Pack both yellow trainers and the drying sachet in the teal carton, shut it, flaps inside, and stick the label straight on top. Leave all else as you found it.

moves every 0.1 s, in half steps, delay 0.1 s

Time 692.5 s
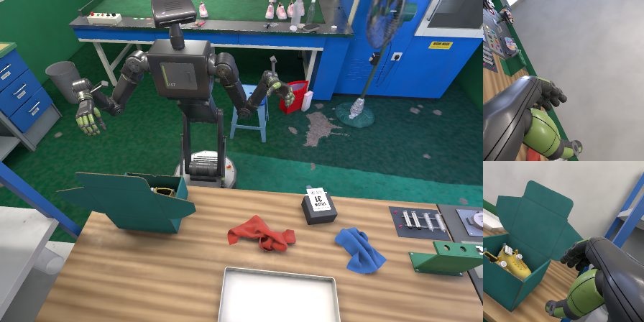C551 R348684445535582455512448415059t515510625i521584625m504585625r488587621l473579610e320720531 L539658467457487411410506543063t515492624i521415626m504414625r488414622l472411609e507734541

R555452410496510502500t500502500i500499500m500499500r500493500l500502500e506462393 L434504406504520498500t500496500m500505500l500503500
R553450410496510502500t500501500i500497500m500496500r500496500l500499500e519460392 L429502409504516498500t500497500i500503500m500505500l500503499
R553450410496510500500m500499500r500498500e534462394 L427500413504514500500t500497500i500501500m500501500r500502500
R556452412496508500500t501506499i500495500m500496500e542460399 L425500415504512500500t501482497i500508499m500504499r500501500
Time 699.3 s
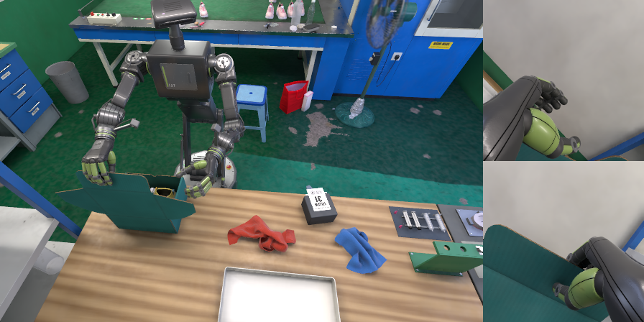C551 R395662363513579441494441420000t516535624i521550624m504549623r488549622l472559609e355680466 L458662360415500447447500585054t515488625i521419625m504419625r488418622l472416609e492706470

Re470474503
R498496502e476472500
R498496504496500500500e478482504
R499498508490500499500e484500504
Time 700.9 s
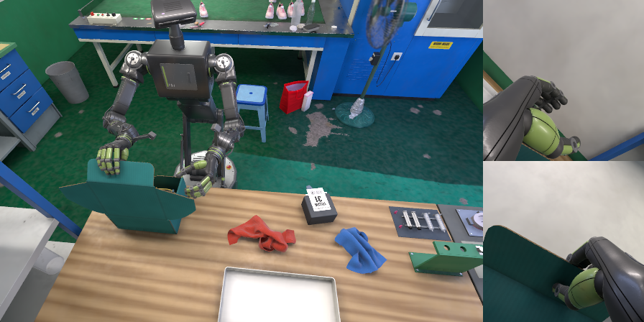C551 R396666376510529405498404471000t515534624i521550625m504549623r487547622l472556609e345705482 L458662360415500447447500585054t515488625i521419625m504419625r488418622l472416609e492705470

R500520518468500503500e531542527
R499524514474500503500
R499528508480500500500
R500532502486500499500t501515495m500495497r502495498
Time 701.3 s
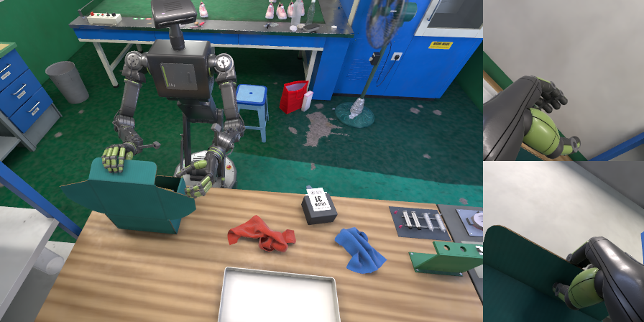C551 R396669379510506401500400494000t515536623i522550625m505550624r487548622l472556609e350714488 L458662361415500447447500585054t515488625i521419625m504419625r488418622l472416609e492705470

R500534496490500501500t500507498i499495498m500496498r501496498
R499534492494500501500t500499500i500499499m500498499r500498499
R499526488496500500500t500497500i500501500m500501500r500500499l500502500
R499516488t500495500i500504500m500503500r500503500l500504500
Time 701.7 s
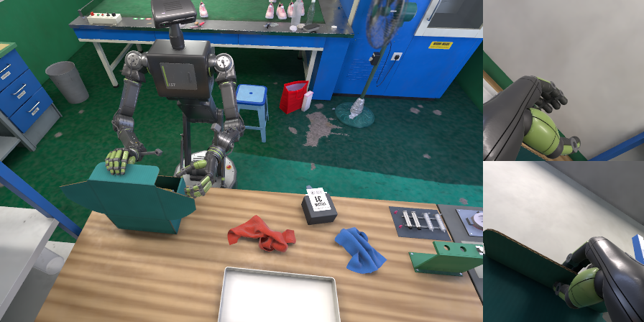C551 R397673380510497401500400503000t515537623i521551625m504551624r486551623l472556609e349714488 L458662361415500447447500585054t515488625i521419625m504419625r488418622l472416609e492705470

R497504490502500500500t500490501i501514501m500511500r500509498l500510500
R499492492506500499500t500479501i500523499m501527501r500528498l500516501
R497482492508500497500t500480501i500530497m501526499r500530496l500521501
R498478496508500497500i499526496m500523497r503525496l500516501
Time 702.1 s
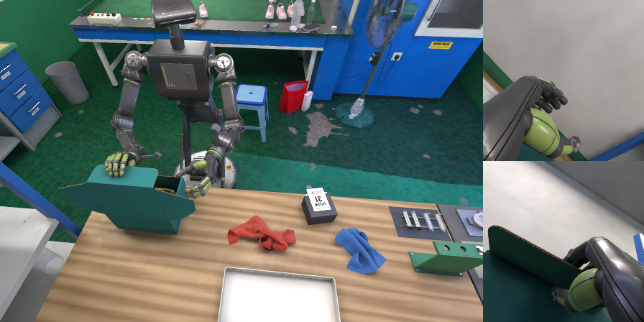C551 R396674377510498401501400502025t515526624i522566626m504566625r486565623l472566609e349713487 L458662360415500447447500585054t515488625i521419625m504419625r488418622l472416609e492705470

R498476500506500499500i499508500m499507499r502507499l500511499
R498478502508502499500i499497502m499499501r501498501l501507499
R498476504508502499500i500493502r500495502l501505499
R501474508510500499500i500496501m500497501
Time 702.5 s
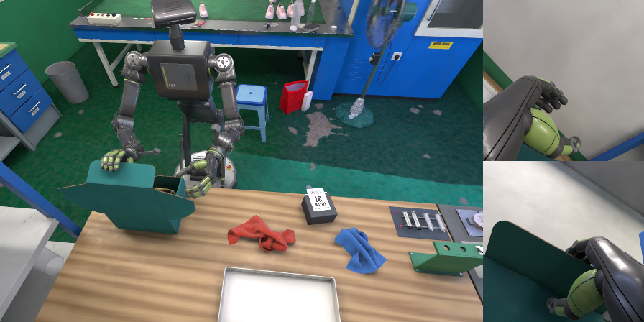C551 R396670376510504401500400496058t515512624i521586624m504584624r488585620l472585609e350713487 L458662360415500447447500585054t515488625i521419625m504419625r488418622l472416609e492705470

R500470518512500499500r500498501l500499500
R501464530512500497500l500497500e494500503
R502458536512500499500e476488496
R500460538514500499500
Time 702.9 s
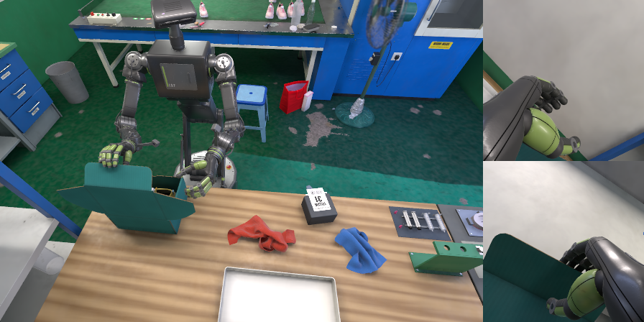C551 R397665379510512401499401488055t515512624i521582625m504582625r488582622l473585609e351714488 L458662360415500447447500585054t515488625i521419625m504419625r488418622l472416609e492705470

R502468538512500499500
R503478530508500499500
R502486518
R501492508502500500500
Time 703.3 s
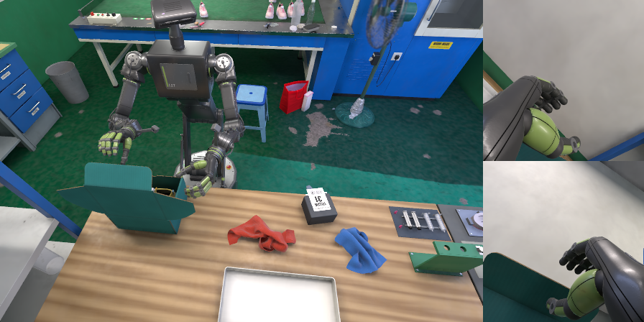C551 R397659387510520403498402480055t515512624i521582625m504582625r488582622l473584609e345711486 L458662360415500447447500585054t515488625i521419625m504419625r488418622l472416609e492705470

hold
hold
hold
R490496501504498498500 L492504501
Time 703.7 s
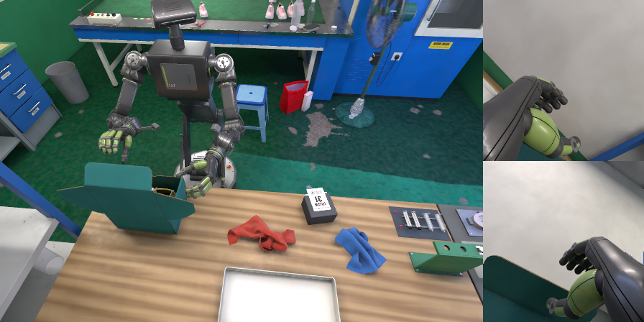C551 R397658387510521403498402479055t515512624i521582625m504582625r488582622l473584609e344710486 L458662360415500447447500585054t515488625i521419625m504419625r488418622l472416609e492705470

R478494496510494495500 L482512500498500500500e502502502
R459490492515488492500 L474520499e506502503
R444492487521482488500 L472524499496500502500e498504502
R434492484524476482500 L474520501e494504503
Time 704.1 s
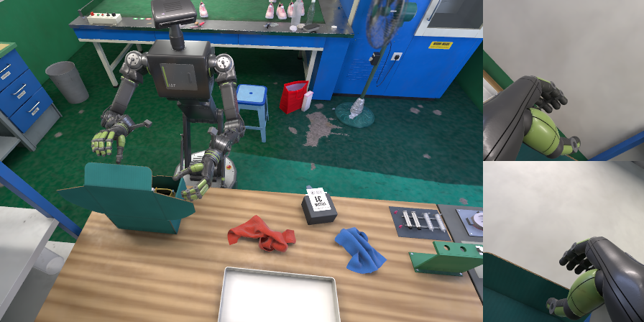C551 R391657386518529406496405470055t515512624i521582625m504581625r488582622l473584609e338706486 L455666359415500447447501585054t515488625i521419625m504419625r488418622l472416609e492706471

R426496483528474477500 L478516500e496502500
R428502483525476471500 L488506501e498498498
R434508484521478468500 Le500498498
R443512488517482464500
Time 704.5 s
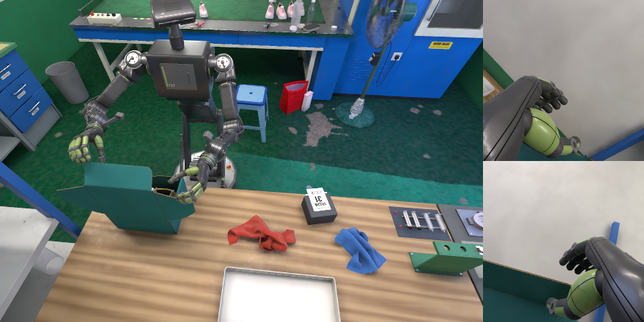C551 R377658382540540418486414451055t515512624i521582625m504581625r488582622l473584609e322693489 L451669359415498447447501585054t515488625i521419625m504419625r488418622l472416609e492707471

R446514487516488460500
R455516488514494458500
R459516490514498458500
R463516492514502458500
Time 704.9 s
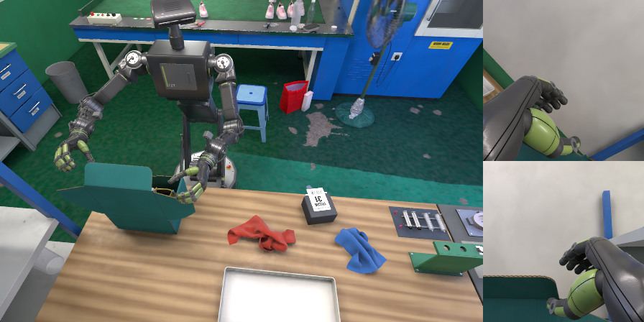C551 R366662379558534426466427440055t515512624i521582625m504581625r488582622l473584609e316691493 L451669359415498447447501585054t515488625i521419625m504419625r488418622l472416609e492707471

R463512492514504456500
R465512491516504456500
R465510487516504458500
R462506484516502458500
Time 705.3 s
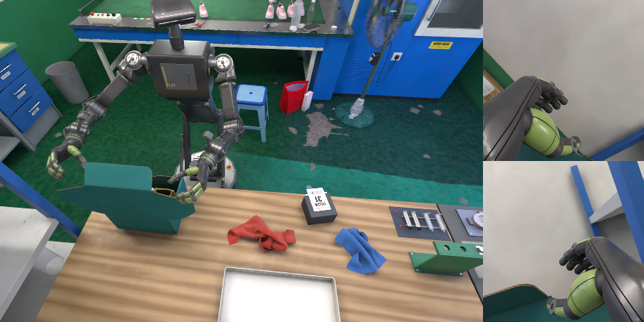C551 R358665376566522428445450434055t515512624i521582625m504581625r488582622l473584609e318695494 L451669359415498447447501585054t515488625i521419625m504419625r488418622l472416609e492707471

R462506482516502458500
R464506479516500460500e495478490
R466510479516496460500
R468510481513494465500
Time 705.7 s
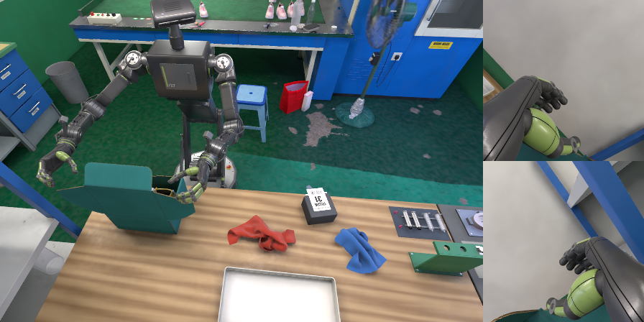C551 R350666371571510430433478429055t515512624i521582625m504581625r488582622l473584609e318694493 L451669359415498447447501585054t515488625i521419625m504419625r488418622l472416609e492707471

R474512484511494469500
R483508492508494479500
R490504497503496488500
R496500500501500494500
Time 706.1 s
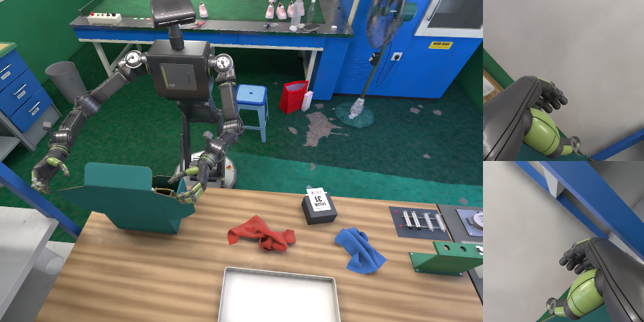C551 R345669368575500434434497425055t515512624i521582625m504581625r488582622l473584609e315686492 L451669359415498447447501585054t515488625i521419625m504419625r488418622l472416609e492707471

hold
hold
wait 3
L504498504
R507496505
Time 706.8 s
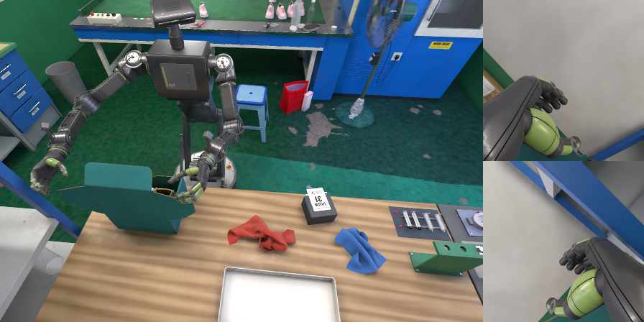C551 R344669368575499434434498425055t515512624i521582625m504581625r488582622l473584609e314685492 L451669359415498447447501585054t515488625i521419625m504419625r488418622l472416609e492707471

hold
R506498503
hold
hold
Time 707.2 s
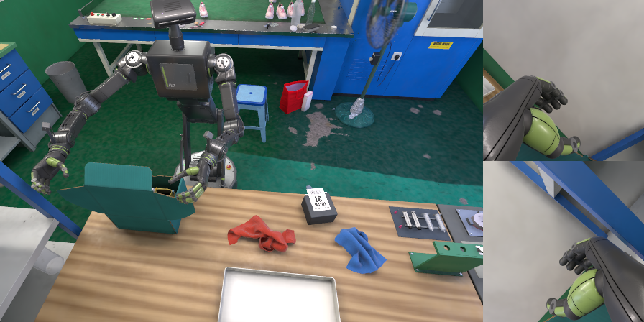C551 R345669368575499434434498425055t515512624i521582625m504581625r488582622l473584609e315686492 L451669359415498447447501585054t515488625i521419625m504419625r488418622l472416609e492707471

R504502504 L504504502
R504512502 L504514502
R506528499 L506528499
R508540499 L506540497
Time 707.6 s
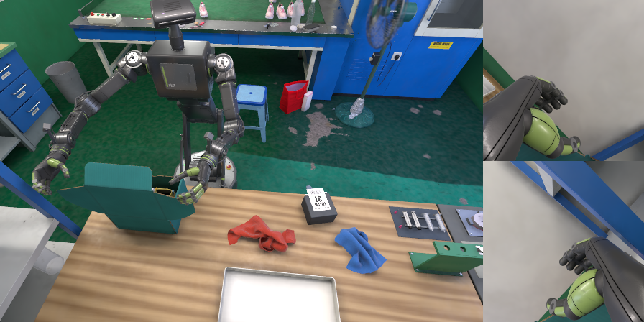C551 R345670368575499434434498425055t515512624i521582625m504581625r488582622l473584609e315686492 L451671359415498447447501585054t515488625i521419625m504419625r488418622l472416609e492708472

R510552501500504500500 L506552499498496498500
R510558503500508500500t500506500i500494500m500494500r500494500l500493500 L504558502498492498500t500494500i500506500m500506500r500506500l500507500
R509556505500510498500t500512500i500488500m500488500r500488500l500486500 L502556504500490500500t500488500i500512500m500512500r500512500l500514500
R505548506500512498500i500488500m500488500r500488500l500487500 L501546506500490502500t500488500i500512500m500512500r500512500l500513500
